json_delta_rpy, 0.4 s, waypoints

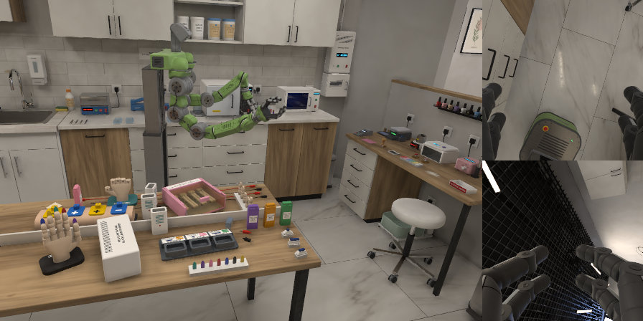R 620 -496 479, 62 -55 56, 51 -26 -82, 29, tips 18 -22 146, 18 22 147, -18 22 147, -18 -22 147. L 543 282 260, 27 2 -96, 45 -89 10, 126, tips 18 74 147, 18 -74 147, -18 -74 147, -18 74 147. Base. Camera 301 -2139 836, 7 92 -38, 100 -6 5

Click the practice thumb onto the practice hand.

{"right": {"position": {"x": 53.1, "y": -46.3, "z": -88.5}, "rotation": {"roll": -18.6, "pitch": 34.4, "yaw": -5.2}, "thumb": {"thumb_x": 0.0, "thumb_y": -0.2, "thumb_z": 0.3}, "index": {"index_x": 0.0, "index_y": 0.4, "index_z": 0.1}, "middle": {"middle_x": 0.0, "middle_y": 0.3, "middle_z": 0.1}, "ring": {"ring_x": 0.0, "ring_y": -0.3, "ring_z": 0.1}}, "left": {"position": {"x": 0.1, "y": -0.4, "z": 0.0}}, "base": {"forward": 0.0, "left": -0.2, "turn_left": 0.0}}
